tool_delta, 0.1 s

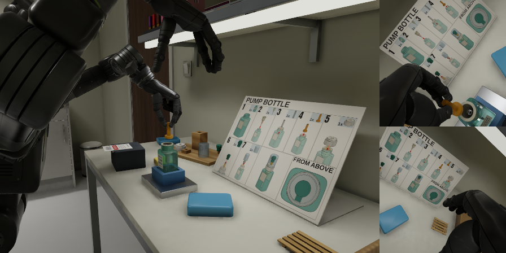R -10 -13 566, 0 100 0, 92 0 40, 96, tips 15 -12 123, 21 106 124, 4 106 125, -13 107 122, -28 104 102. L -67 149 835, 5 100 1, -99 5 -9, 3, tips 15 -37 124, 24 -55 126, 7 -54 125, -10 -42 56, -22 -41 51. Base. Camera 347, 0 19 98, 100 1 0

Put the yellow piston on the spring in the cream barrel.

R500500501500500500500 L511508504500500501497t501490497i499507497m500504498r500500500l501501501 B500500500
